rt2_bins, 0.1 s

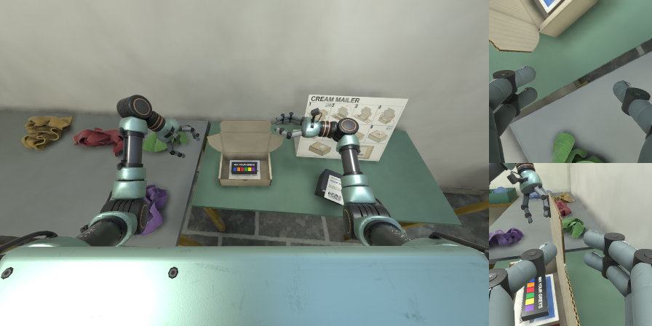R 585 -137 249, 22 97 -9, 98 -22 0, 25, tips 0 -22 145, 12 20 146, -12 21 147. L 547 230 171, 11 -42 -90, -74 57 -36, 76, tips 0 52 146, 12 -41 147, -12 -41 146. Base. Head 0 58. Camera 123 0 713, 53 0 -85, 0 -100 0

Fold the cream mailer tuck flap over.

0 128 128 127 128 128 128 202 128 128 128 128 128 128 128 128 128 132 124 132 115 140 141 139 128 125 128 128 131 128 128 131 128 128 128 128 128 128
